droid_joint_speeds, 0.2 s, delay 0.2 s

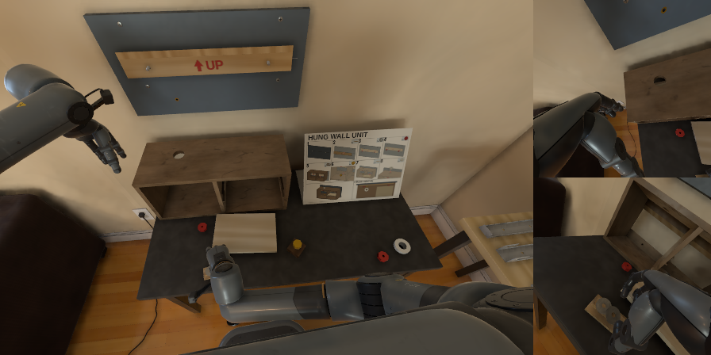R joints 18 12 -83 80 -22 -59 88, 372 119 41, 1 8 -100, 98 22 3, 25, tips 17 18 108, 27 75 109, 6 44 75, -13 40 67. L joints 46 73 -43 104 73 -85 63, 577 322 376, -36 -20 -91, -83 -38 41, 96, tips 17 13 122, 29 -106 123, 6 -107 125, -18 -107 121. Torso joints 701. Base. Head -9 52. Camera 125 -11 809, 61 -9 -78, -15 -99 0

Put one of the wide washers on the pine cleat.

[-0.01, -0.07, -0.02, -0.23, -0.06, 0.13, 0.10, 0.74, 0.000, 0.000, 0.000, 0.000, 0.000, 0.000, 0.000, 0.000, 0.000, 0.000, 0.000, 0.000, 0.00, 0.00, 0.00, 0.00, 0.00, 0.00, 0.00, 0.00, 0.000, 0.000, 0.000, 0.000, 0.000, 0.000, 0.000, 0.000, 0.000, 0.000, 0.000, 0.000, 0.000, 0.000, 0.000, 0.00, 0.00, 0.00]
